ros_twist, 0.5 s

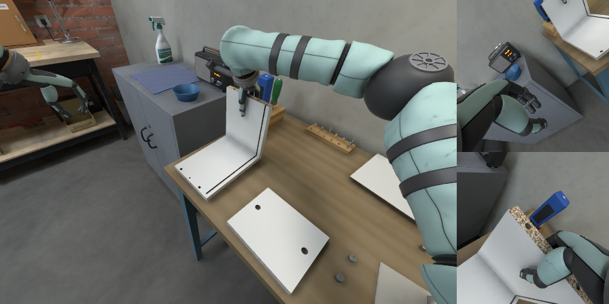R 635 -201 163, -7 10 -99, 57 -81 -12, 11, tips 13 27 104, 18 50 105, 3 50 105. L 669 255 187, 0 0 -100, -66 75 0, 18, tips 13 -24 105, 20 -55 105, 6 -55 105. Base. Head -14 32. Camera 180 -21 441, 71 -21 -68, -24 -97 5

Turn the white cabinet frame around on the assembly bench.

right_twist: {linear: {x: 0.000, y: -0.001, z: -0.033}, angular: {x: 0.00, y: 0.00, z: 0.00}}
right_gripper: {position: 0.000}
right_thumb: {thumb_x: 0.000, thumb_y: 0.000, thumb_z: 0.000}
right_index: {index_x: 0.000, index_y: 0.000, index_z: 0.000}
right_middle: {middle_x: 0.000, middle_y: 0.000, middle_z: 0.000}
left_twist: {linear: {x: 0.000, y: 0.000, z: 0.000}, angular: {x: 0.00, y: 0.00, z: 0.00}}
left_gripper: {position: 0.018}
left_thumb: {thumb_x: 0.000, thumb_y: 0.000, thumb_z: 0.000}
left_index: {index_x: 0.000, index_y: 0.000, index_z: 0.000}
left_middle: {middle_x: 0.000, middle_y: 0.000, middle_z: 0.000}
cmd_vel: {linear: {x: 0.000, y: 0.000}, angular: {z: 0.000}}
head: {pan: 0.00, tilt: 0.00}
